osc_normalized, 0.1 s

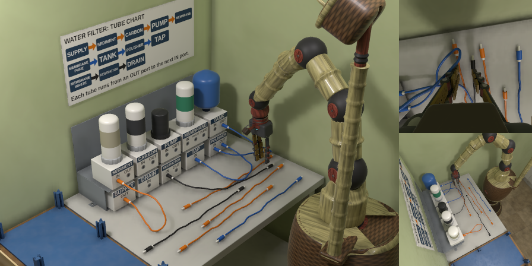R 494 -256 49, -7 -9 -99, -97 26 5, 34. Camera -546 1661 1418, 50 -70 -50, -81 -58 0

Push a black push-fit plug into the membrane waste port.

[0.017, 0.006, 0.055, 0.013, -0.002, -0.003, 0.49]
